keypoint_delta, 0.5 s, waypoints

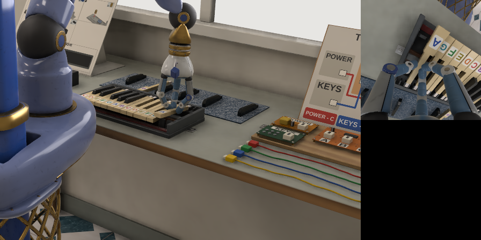R 12 558 1567, -4 99 -10, -82 2 57, 6, tips 0 -16 146, 7 6 143, -4 7 144. Base. Camera 611, 2 35 94, 100 -5 0

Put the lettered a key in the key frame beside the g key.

R502502502500500496493500502t500522487i482486485m520485482 B500500500
